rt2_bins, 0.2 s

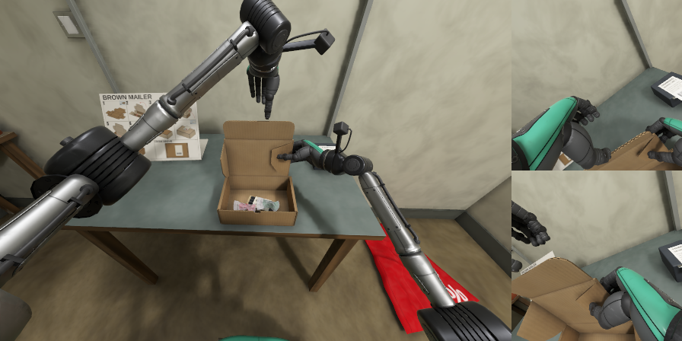R 600 -55 973, 9 93 -36, 99 -12 -4, 3, tips 15 37 122, 21 55 124, 4 56 124, -12 58 121, -28 60 109. L 621 -8 1122, 16 2 -99, -99 1 -16, 59, tips 15 -10 124, 22 -84 125, 4 -84 126, -12 -83 122, -28 -86 109. Base. Camera 145 4 1299, 75 4 -66, 4 -100 -1

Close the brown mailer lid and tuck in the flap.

0 128 128 128 128 128 128 255 128 128 128 128 128 128 128 128 128 128 128 128 128 128 128 144 131 118 128 146 129 80 128 128 128 128 128 128 128 128 128 128 128 128 128 128 128 128 128 128
